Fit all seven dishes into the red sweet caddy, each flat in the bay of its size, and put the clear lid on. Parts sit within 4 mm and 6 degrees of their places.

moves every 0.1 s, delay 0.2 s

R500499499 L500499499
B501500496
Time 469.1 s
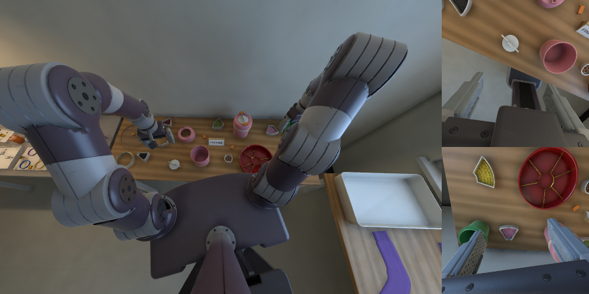C563 R585651351500600499402500478094e560542311 L432652329500600500598500522094e440539288

B504502486
R499499499 L499500499 B508503473
B511505460
B514506448
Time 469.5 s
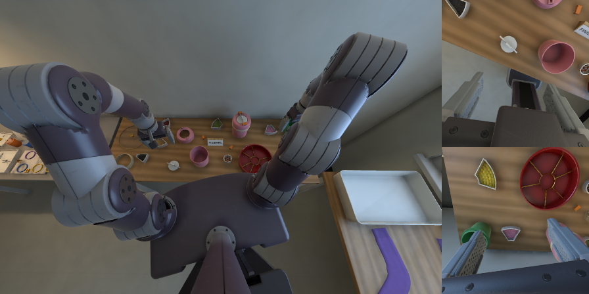C563 R585650351500600499402500478094e559542312 L432652330499600500598501522094e439539288

B517507438
B520507432
B521507427
B521508425
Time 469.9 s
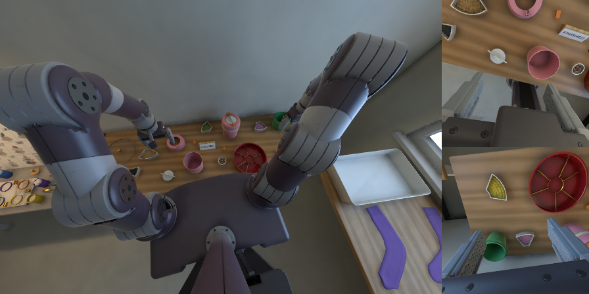C563 R585650351500600499402500478094e559542312 L432652330500600500598500522094e439539286

B521508427
B520507430
B518506436
B515506445
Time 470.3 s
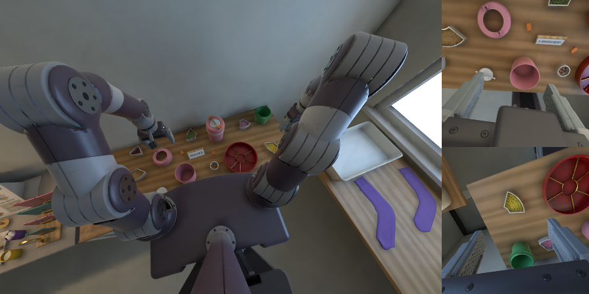C563 R585650351500600499402500478094e559542311 L432652329500600499598501522094e439539286

B512505455
B509504468
B505502481
hold
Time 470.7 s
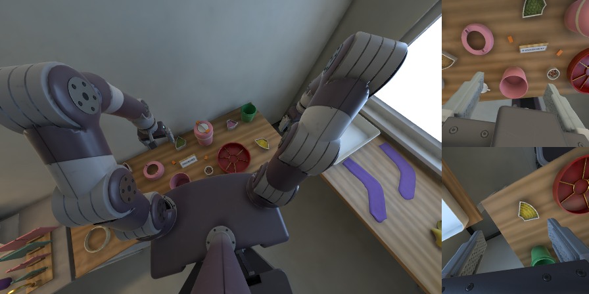C563 R585651350500600499402500478094e560542310 L432652329500600499598501522094e440539286

hold
hold
hold
hold
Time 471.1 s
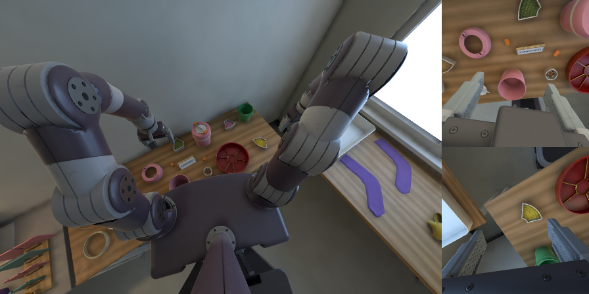C563 R585650351500600499402500478094e560542310 L432652329500600499598501522094e440539288

R496503502500499500460 L502505499500500500460
R492509505501499500460 L507512497501500500460
R482518512501497500460 L517524494501500499460
R472526520500495500460 L528535492500500499460
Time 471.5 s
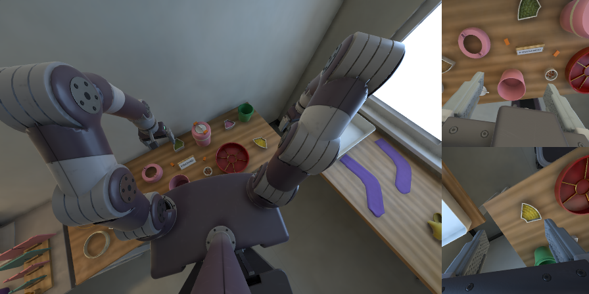C563 R584652352500600499403500477070e560543311 L433654329499600500598501522079e440539289

R462531528500494500460 L536541491500500500460
R456533533501493500484 L542543490500500500475
R455532534501493500500 L544542489
R454531533501493500500 L545542487
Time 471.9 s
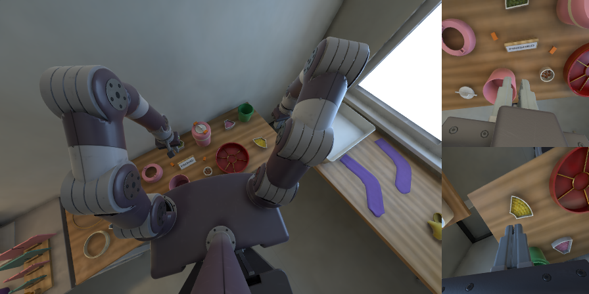C563 R571664362500600499405500470000e557549321 L446669326499600500598501522000e444546297

R453532533501493501500 L546543487
R454532533501493501500 L544542488
R454532534501492501500 L542542488
R453531534501492501500 L538541490
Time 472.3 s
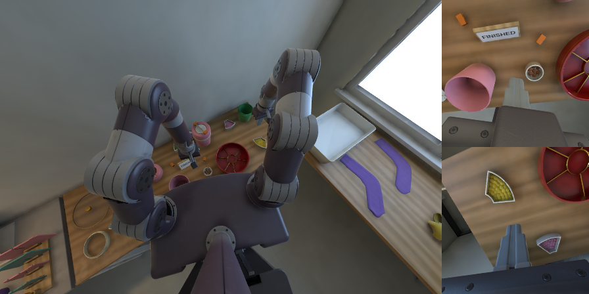C563 R554676375501600499408500462000e547562336 L463685322499600500598501522000e459559308

R453532534501493501500 L528535494
R454532534501493500500 L518529497
R456531531501493500500 L508520499
R460531528502493501500 L502512500
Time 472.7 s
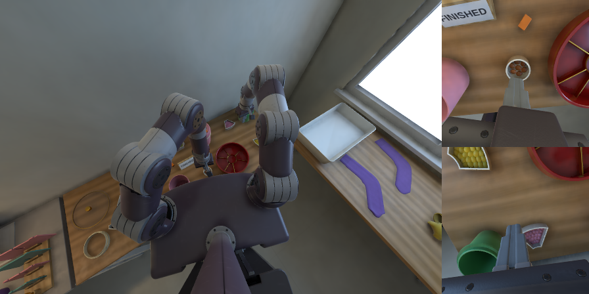C563 R532693392500600499413500451000e535579346 L478705317499600500598501522000e475576312

R471528521502495501500 L500504500
R482523512501497501500 Le507500513
R492516505
R498510501 Le508499515
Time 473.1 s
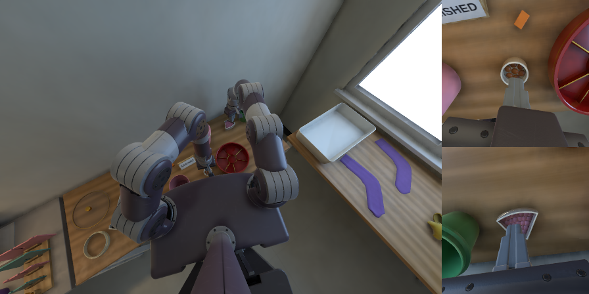C563 R519706403501600499417500444000e526600351 L480710317500600500598500522000e476583310

R499504500 Le508499516
R499501500501500500500 L500500500
Le508499517
R500498499 Le508499517
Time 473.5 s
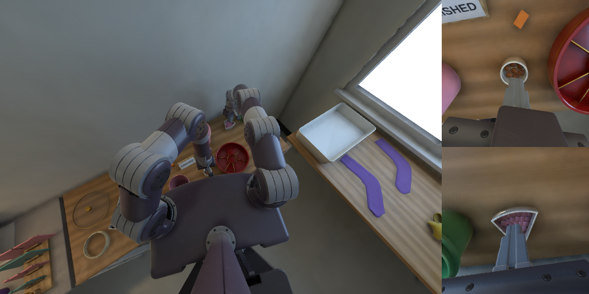C563 R517710404500600499418500443000e525607352 L480710317500600500598500522000e476583310

Le508498517
Le508498517
Le508498517
L499499498
R499498498 L499498498
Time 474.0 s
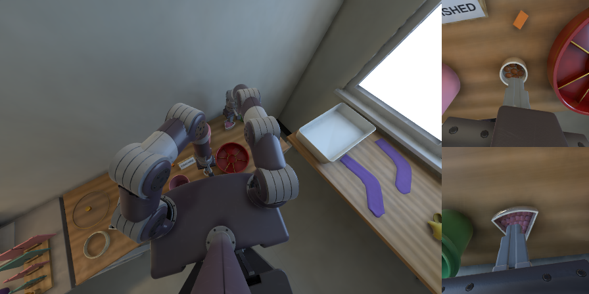C563 R517710404500600500418500443000e525607352 L480710317500600500598500522000e476583310

Le508498516
L500499499
Le509498517
R500499499 Le509498518
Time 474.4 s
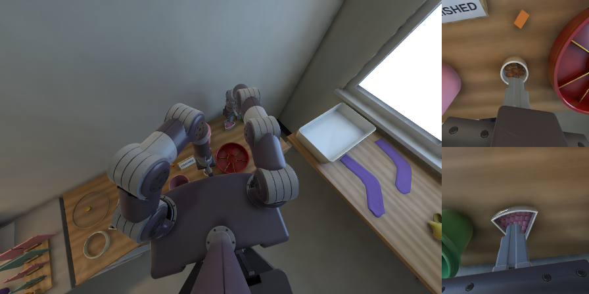C563 R517710404500600500418500443000e525606352 L480710317500600500598500522000e476583309

Le502499504
hold
R500502499
R499508500500499500500
R499515501 Le502500504
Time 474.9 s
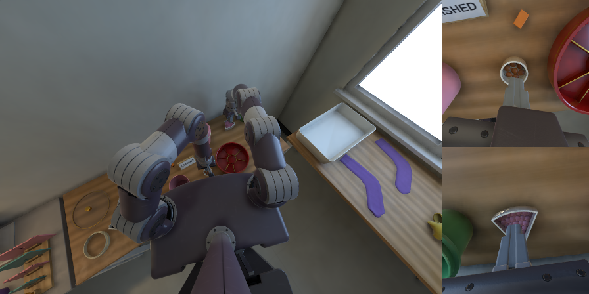C563 R517710404500600500418500443000e525606352 L480710317500600500598500522000e476583309

R499521500
R500522499 Le502500504
R500518499
R500512499
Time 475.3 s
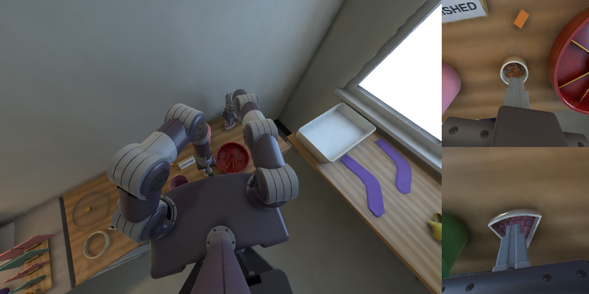C563 R517717404500600499418500442000e525614352 L480710317500600500598500522000e476583309

R500507498 Le502500504
R499503499501500500540
R499502499501500500540 Le502500504
R500500499500500500535
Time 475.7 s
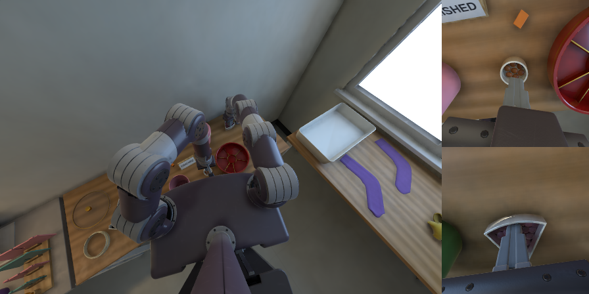C563 R517723404500600500418500442000e525621351 L480710317500600500598500522000e476583309

R500499499
Le502499504
hold
hold
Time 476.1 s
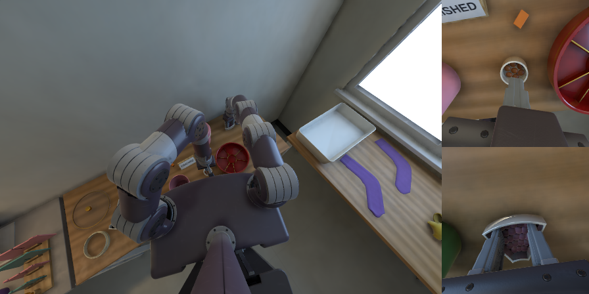C563 R517723404500600500418500442037e525621351 L480710317500600500598500522000e476583309

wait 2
R500492498
R500483498501499500500 Le502500504
R501468495501497500500
R503458488500493500500
